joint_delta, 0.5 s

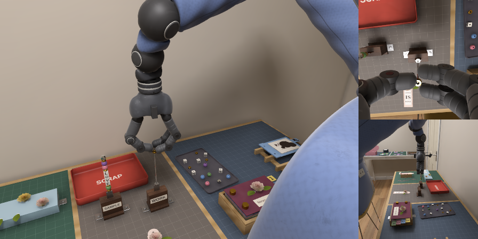R joints 126 12 -103 120 -67 27 -58, 543 107 202, 0 0 -100, -21 -98 0, 1, tips 0 -14 159, 15 8 159, -15 13 160. Torso joints 598. Camera -28 330 609, 78 -42 -46, -48 -88 -1

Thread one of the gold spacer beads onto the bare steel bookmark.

R470491479510514456510499t500503498i500500500m500495497
